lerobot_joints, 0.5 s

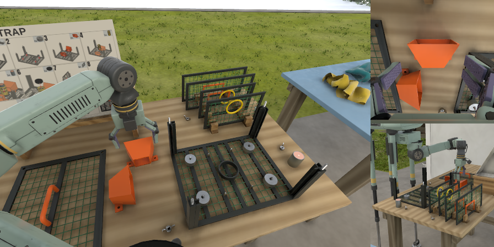R joints -54 99 79 117 77 96 -58, 646 -42 97, 0 0 -100, -12 -99 0, 111. Torso joints 616. Base. Head -24 44. Camera 231 -33 549, 66 -29 -69, -41 -91 0
{"j1.pos": -53.9, "j2.pos": 99.1, "j3.pos": 78.5, "j4.pos": 117.0, "j5.pos": 76.7, "j6.pos": 96.0, "j7.pos": -57.6, "grip.pos": 92, "t1.pos": 615.6, "forward.pos": 0.0, "left.pos": 0.0, "turn_left.pos": 0.0, "pan.pos": -24.0, "tilt.pos": 43.9}

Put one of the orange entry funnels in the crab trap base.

{"j1.pos": -54.5, "j2.pos": 96.3, "j3.pos": 82.9, "j4.pos": 119.1, "j5.pos": 80.9, "j6.pos": 92.8, "j7.pos": -58.1, "grip.pos": 92, "t1.pos": 615.7, "forward.pos": 0.0, "left.pos": 0.0, "turn_left.pos": 0.0, "pan.pos": -24.2, "tilt.pos": 43.9}
